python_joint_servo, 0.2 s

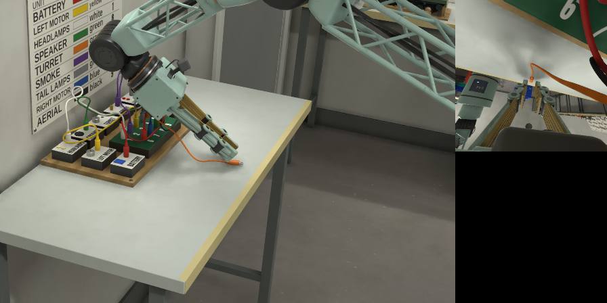R joints 13 66 60 -22 100 -24, 778 -295 822, -73 -22 -64, 29 -96 -1, 23. Torso joints 25. Camera 309 1178 1577, 27 -86 -44, -94 -34 8
arm.servo_j([0.219, 1.149, 1.043, -0.386, 1.740, -0.420])
arm.gripper.move(0.023)
torso.move(0.025)

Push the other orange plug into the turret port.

arm.servo_j([0.210, 1.200, 0.998, -0.416, 1.799, -0.415])
